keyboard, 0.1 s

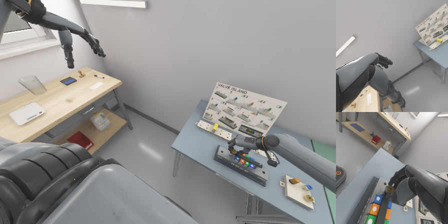R 379 613 268, 1 100 0, -77 1 64, 19, tips 15 29 123, 25 67 125, 6 63 124, -13 40 60. L -295 167 420, 0 100 0, -51 0 -86, 96, tips 17 13 122, 29 -106 123, 6 -107 125, -18 -107 121. Base. Camera 719, 0 73 68, 100 0 0

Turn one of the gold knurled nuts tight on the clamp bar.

R> d1 q8 z2 thumb 0 -1 0 index 0 1 0 middle 0 1 1
